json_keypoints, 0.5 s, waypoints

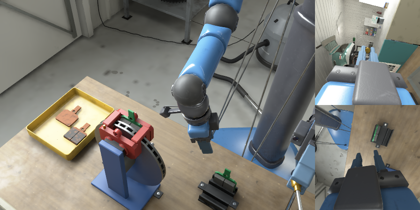R 450 146 951, -27 13 -95, 63 77 -7, 37. L 514 431 1227, 93 37 0, 0 0 -100, 14. Base. Camera 860 550 1727, -35 -57 -74, -85 52 0
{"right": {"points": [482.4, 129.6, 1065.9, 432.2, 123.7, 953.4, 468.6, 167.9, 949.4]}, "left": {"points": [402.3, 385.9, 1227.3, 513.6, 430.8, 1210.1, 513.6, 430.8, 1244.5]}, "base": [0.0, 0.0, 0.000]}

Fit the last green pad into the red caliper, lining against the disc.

{"right": {"points": [459.3, 190.9, 1058.0, 431.8, 161.9, 941.3, 438.3, 218.9, 939.7]}, "left": {"points": [402.2, 386.0, 1227.3, 513.6, 430.8, 1217.3, 513.5, 430.9, 1237.5]}, "base": [0.2, 0.0, 0.000]}
